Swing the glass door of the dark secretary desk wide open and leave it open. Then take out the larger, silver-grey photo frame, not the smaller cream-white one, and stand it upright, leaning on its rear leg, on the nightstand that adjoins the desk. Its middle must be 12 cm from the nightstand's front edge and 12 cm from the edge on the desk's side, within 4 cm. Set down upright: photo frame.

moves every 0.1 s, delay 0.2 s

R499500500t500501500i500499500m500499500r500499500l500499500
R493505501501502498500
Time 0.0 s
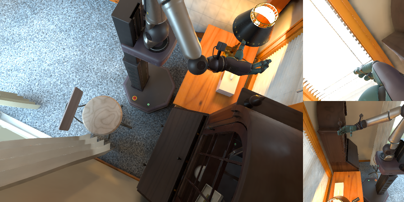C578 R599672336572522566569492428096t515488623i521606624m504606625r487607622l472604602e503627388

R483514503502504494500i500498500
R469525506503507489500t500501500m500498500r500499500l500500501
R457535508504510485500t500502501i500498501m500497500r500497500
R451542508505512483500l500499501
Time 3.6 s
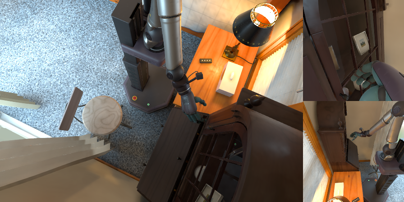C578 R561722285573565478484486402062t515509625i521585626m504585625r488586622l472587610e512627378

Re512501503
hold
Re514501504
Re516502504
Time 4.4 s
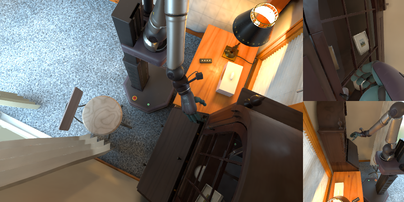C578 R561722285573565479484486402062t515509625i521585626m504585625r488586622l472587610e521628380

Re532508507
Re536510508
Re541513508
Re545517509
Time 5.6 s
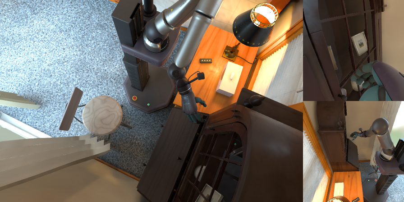C578 R561722284567568471477482404057t515512625i521584626m504584625r488584622l473583611e561647391

R500500498496508505500l499503498
Rl499504498
Rl499504498
Rl499504498
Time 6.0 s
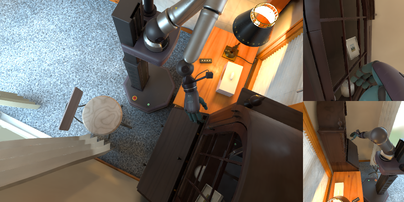C578 R561723283560570462470476408057t515511625i521582626m504583625r488584622l473582611e567653398

hold
Rl499503498
Rl499503498
Rl499503498
R497500499l499504498
Rl499504498
Rl499504498
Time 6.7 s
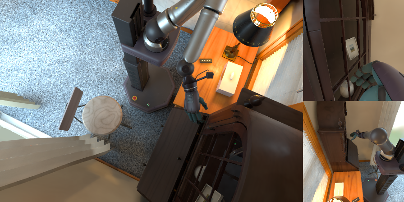C578 R561723282560571462469476408057t515511625i521582626m504583625r488584622l473582611e568654399

hold
Rl499503498
Rl499503498
Rt500502500i500498500m500498500r500498500l499506498
R501505497t500512500i500488500m500488500r500488500l499497498
R505512493
R511522487t500511500i500493500m500489500r500489500
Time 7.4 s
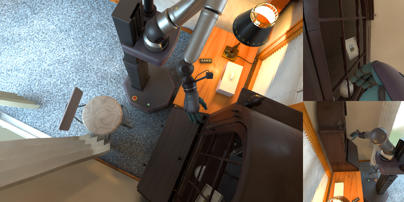C578 R561723282560570462469476408045t515516625i521576626m504577625r488578622l473581611e568654398

R516530482t500507498i500496499m500498499l500493499
R519536479t500500499i500498500m500499500r500499500l500497500
R519538479t500506498i500495499m500498499r500499500l500494500
R518537480t501516496i500490498m500494499
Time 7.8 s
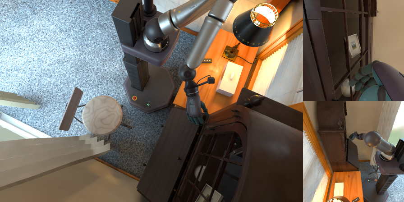C578 R567733276560571462470476408031t515524624i521570625m504571625r488571622l472575609e577663391

R517533482500500501500t500498501i500499500m500499500l500499500
R516528485t500495502i500503501l500499500
R514522488
R511517491
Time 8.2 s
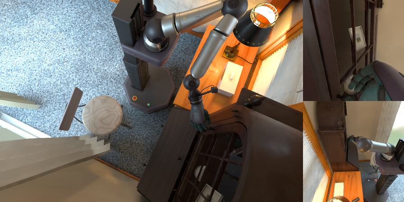C578 R572743271559571462470476408025t515527624i521567625m504568625r488570622l472573609e584676385

R509513493
R505508496
hold
hold
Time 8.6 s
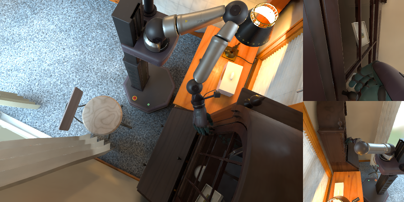C578 R576748268559571462470476408030t515524625i521569626m504569625r488570622l472572609e587681384

R499500500t500503500i500497500m500498501r500498500l500497500
Rt500506500i500495500m500496500r500495500l500495500
Ri500494500m500495500l500495500
Rt500505500i500494500m500495500r500495500l500495500
Rt500504500i500494500m500495500r500495500l500495500
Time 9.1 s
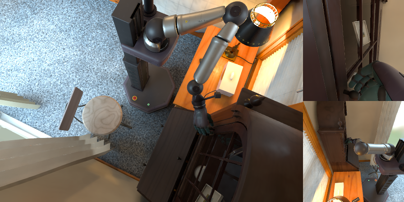C578 R576749268559571462470476408021t515529625i521565626m504566625r488566622l472568609e587682384

Rt500504500i500494500m500495500r500495500l500495500
Rt499505500i500494500m500495500r500495500l500494500
Rt499505500i500494500m500495500r500495500l501494500
Rt499500500i500499500m500495500r500495500l501494500
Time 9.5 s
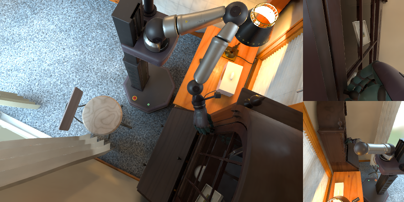C578 R576749268559571462470476408012t516533625i521559626m504561625r488561622l472562609e587682384

Ri500499499m500495500r500495500l500494500
Rt501513496i499491497m500497499r500493500l500495500
Rt503530488i499482493m500494496
Rt504534485i499480492m500493495
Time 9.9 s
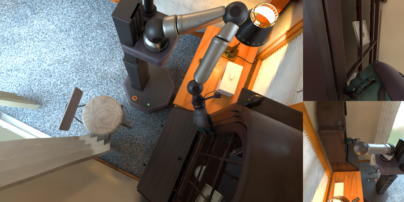C578 R576748268559571462470476408010t515532625i521558626m504556626r488555622l472555609e587682384

Rt504533485i499480492
Rt504536482i497477490m501493496
Rt502540478i493477489m501494497
Rt502542476i492476488
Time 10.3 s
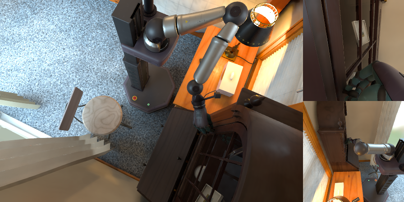C578 R575749268558571461469476408004t518535625i527555626m504553623r488550622l472553609e587682384

Rt504540477i497473486m501493496
Rt504539478
R499497499500499499500m500492496
R496496501
R491495502500498499500
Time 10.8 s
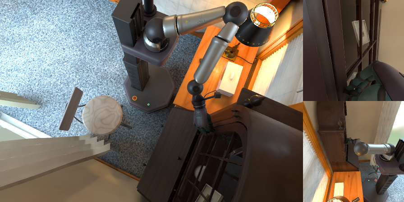C578 R576749268559571461469476408003t516538624i521557626m505555624r488550622l472553609e587682384

R485495505500498500500e496492493
R476495508500498501500
R464495511500498502500
R449495514500498502500t505539477i498473487m501491495
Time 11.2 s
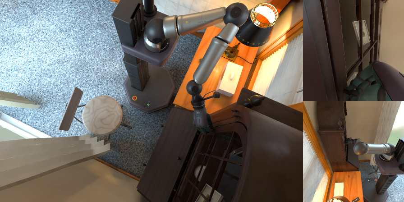C578 R576749269560570463471476407003t516538624i521557626m503555624r488550622l472553609e587681382

R441496514500497502500
R436496512500496503500
R431496509499495503500
R427496507499494504500t502527487i498484493m501494497
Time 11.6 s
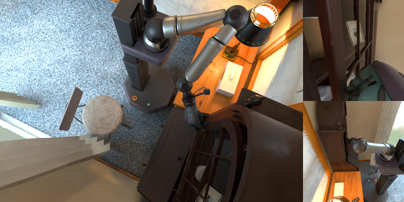C578 R561749273559572464474475407003t515538624i522556626m503555625r488550622l472553609e586681374

R426496503499494504500t499506498i499498499m500499499
R425497500498494504500t497497500i500503500m500502500r500502500l500502500
R426497496498494504500t498496500i501506501m500504500r500504500l500504500
R426499494498493504500t499497500i501508501m500505500r500506500l500505500
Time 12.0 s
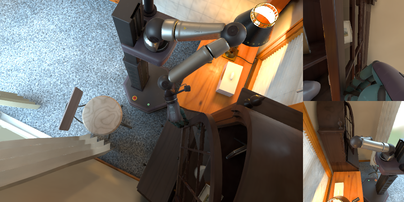C578 R538748276558574467481473406003t517536624i521554625m503555625r488550622l472553609e580684350

R427500490498493503500l500504500e434498421
R427501487498493503500m500501500e420481430
R428501484497493502500t500501499e410469442
R429500481497493502500e406467456
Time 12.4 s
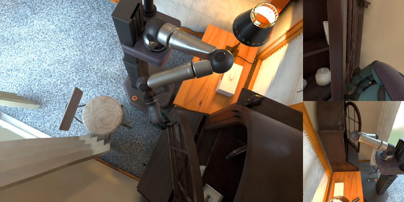C578 R515748273557576470489470405016t515531625i522562626m503561625r488556622l473558609e561684324

R432499477496492502500t501502499e409476466
R434498474496492502500e417488473
R435498470495492503500t501502499e422497479
R437499467495492503500
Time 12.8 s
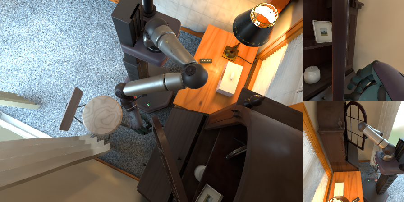C578 R489749265559576472499466406015t515531624i522562626m503560625r488556622l472558609e531676310

R439499463495492503500
R442499461495492502500
R445499458495492502500e442528488
R448499455495493502500t501503500e443531491
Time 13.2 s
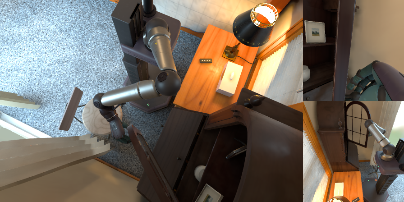C578 R471749255559576474508462408015t515531623i522562626m503560625r488556622l472558609e508680304

R451499452494492503500t501504499e442534495
R455499451494492502500t500502500i499496499m501500500r500499500l500499500e441536500
R463499456495493502500t500506499i499493498m501498500r500498500l500498500
R472499463496495501500t501511497i499491497m501496498
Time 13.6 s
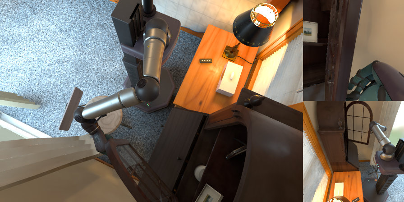C578 R452749237560576476519457412014t515532623i522562626m503560625r488556622l472558609e489691302

R480499471496496501500
R485499477497497501500t501505498i500498499m500497498
R488498481497498501500t501500500i500502501m500499500r500501500l500501500
R490498484t500496500i500504501m500502500r500502500l500502500
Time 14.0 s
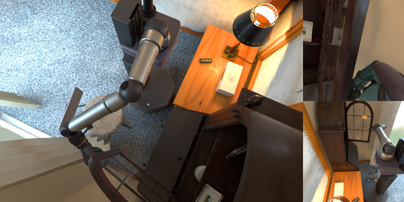C578 R443749226560576477525454415008t515535623i521555624m504561625r488554622l472556609e474700304

R491498485498499501500t500495501i500506501m500504500r500505500l500505500
R493499488t500493501i500509501m500507500r500509500l500507500
R496499492499499501500t501493501i500508500m500506500r500509500l500512500
R499500497t501496501r500509500l500508500
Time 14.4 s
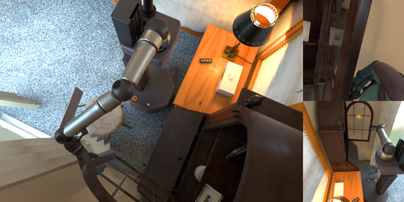C578 R440749221560576476527453416016t515531623i521560625m503563625r488558622l472559609e466705307

R501499500499500500500i500503500m500501500l500506500
hold
hold
R496493503i500501500r500501500l500501500
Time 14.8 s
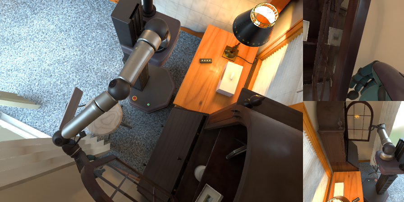C578 R439749220560576476528452417027t515526624i521567625m503568625r488568622l472569609e465707308

R490487505t500499500i500502500m501501500r500502500l500502500
R481481512
R475479518t500497500i500502500m500502500r500502500l500503500
R469479527l500502500
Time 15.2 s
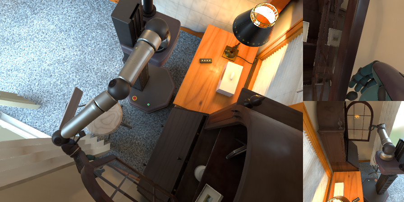C578 R437746220560576476528452417028t515526624i521569625m504569626r488569622l472571609e462706309

R469481534i500502500m500502500r500502500l500502500e482493511
R480483541e501482501
R497485547501499499500t500498500i500502500m500502500r500502500l500502500e522473492
R517484551e538460486
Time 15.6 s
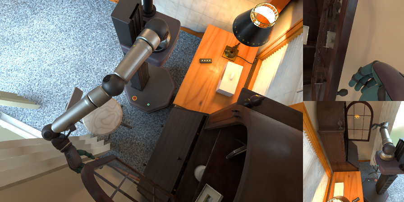C578 R427740229560576476528452417033t515523624i521571625m504571626r488571622l472573609e458703313

R531485554502499498500t500498500i500502500m500502500r500502500l500502500e543450490
R539484554502498498500e540442499
R543485551502498497500t500498500e533439509
R547485543502497497500m500501500e527438518
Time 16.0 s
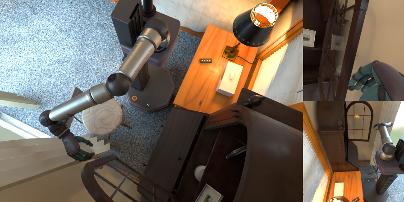C578 R433735248561575477527452416037t515521624i521573625m504573626r488574622l472575609e471687309

R552485532503497496500i500501500r500501500l500501500e523440524
R558485518504496496500t500499500e521444527
R562484506504496495500e520449529
R565483496504496495500e524459523
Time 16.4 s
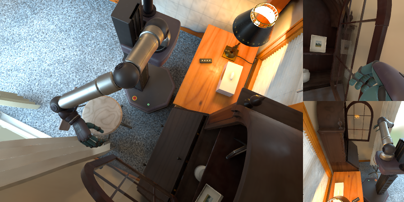C578 R448730259565573480527453416039t515520624i521574625m504574626r488574622l472576609e479667316

R566482490504496495500t500499500i500501500m500501500r500501500l500501500
R566482487504496495500
R567482486504497495500t500499500m500501500
R566483486504497495500
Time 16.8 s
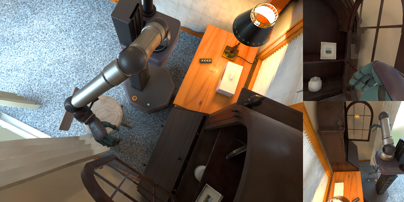C578 R467725258569571485527455415040t515519624i521574625m504574626r488575622l472577609e488655323

R566482486504497495500t500499500i499501500m500501500r500501500l500501500
R566482486504497495500e531487510
R566482486504497495500t500499500i500501500l500501500e530489510
R566483486503497494500e528490510
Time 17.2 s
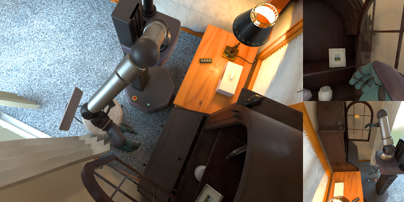C578 R489719253574567491528458414042t515519624i521575625m504575626r488576622l472578609e498649326

R565482486503497494500e526491510
R565482486503497494500
R565482486504498495500t500499500i500501500m500501500r500501500l500501500
R566482486504498495500
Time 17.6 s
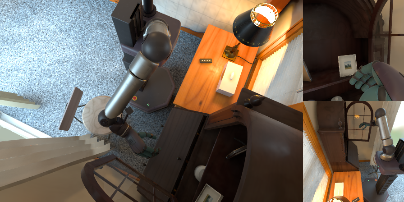C578 R511714248578562496529459413043t515518624i521576625m504576626r488576622l472578609e507647329

R565483487504498495500m500501500
R565482487503497494500r500501500
R565482487503497494500t500499500i500501500m500501500l501501500
R565482486503497494500
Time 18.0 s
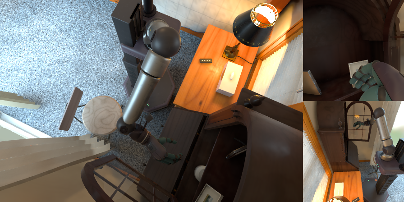C578 R535707242582557502529462412045t515517624i521577625m504577626r488577622l472579609e514645332

R563483486504498495500
R557485488503498495500e519504499
R546487491503498496500
R530491495
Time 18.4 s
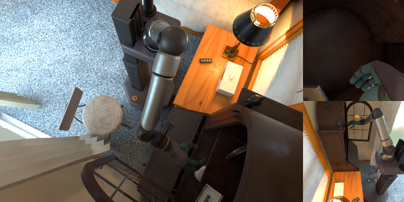C578 R554702238585552507529464412046t514517624i521578625m504577626r488578622l473580609e520646332

hold
hold
hold
hold
